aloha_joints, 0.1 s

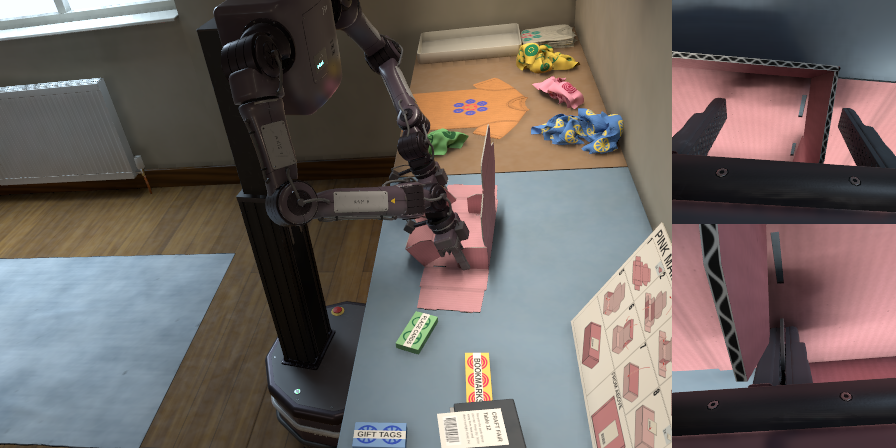R joints 15 26 -55 84 -19 -56 70, 453 -90 18, 36 3 -93, -7 100 0, 2. L joints 14 40 -67 102 -20 -62 94, 355 119 37, 33 2 -94, -7 100 0, 100. Torso joints 856. Base. Camera 723 -1305 1022, -37 74 -56, 93 34 -16
[0.240, 0.702, -1.168, 1.782, -0.348, -1.088, 1.636, 0.91, 0.261, 0.449, -0.952, 1.459, -0.324, -0.980, 1.223, 0.02, 0.856, 0.000, 0.000, 0.000]

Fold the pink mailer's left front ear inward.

[0.353, 0.767, -1.414, 1.787, -0.002, -1.044, 1.523, 0.60, 0.267, 0.433, -0.959, 1.413, -0.326, -0.955, 1.215, 0.00, 0.855, 0.000, 0.000, 0.000]
